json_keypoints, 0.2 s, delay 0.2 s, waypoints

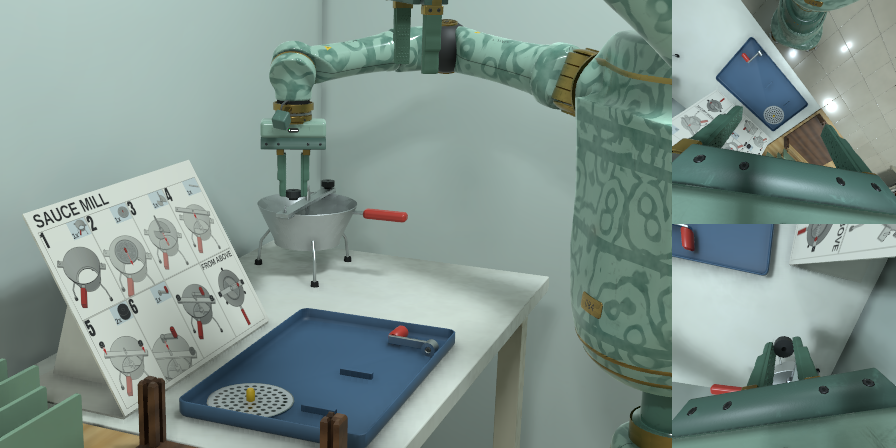R 483 -474 204, 0 1 -100, 98 -21 0, 25. L 410 -35 472, 0 0 -100, 0 100 0, 110. Base. Camera 841 1307 612, -23 -94 -25, -97 23 1
{"right": {"points": [483.2, -475.7, 324.1, 460.9, -469.2, 204.2, 505.3, -478.6, 204.0]}, "left": {"points": [410.0, -35.0, 591.8, 410.0, 29.9, 471.7, 410.0, -100.1, 471.8]}, "base": [0.0, 0.0, 0.000]}

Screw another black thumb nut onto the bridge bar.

{"right": {"points": [483.4, -552.3, 331.2, 473.0, -552.5, 211.2, 494.1, -550.6, 211.2]}, "left": {"points": [409.8, -34.7, 592.2, 409.8, 30.3, 472.2, 409.8, -99.7, 472.2]}, "base": [-0.1, -0.2, 0.001]}
